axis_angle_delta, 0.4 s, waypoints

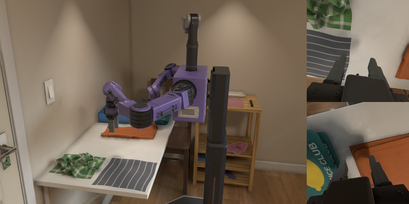R 297 -168 832, 0 0 -100, 2 100 0, 50. L 426 243 943, 0 0 -100, 0 -100 0, 51. Base. Camera -61 1535 1526, 20 -93 -31, -98 -21 0

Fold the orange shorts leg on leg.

right position: 1.3 0.8 1.8; rotation: 0.07 1.00 -0.06 0.4
left position: 0.0 0.0 0.0; rotation: -0.21 0.97 0.07 0.4
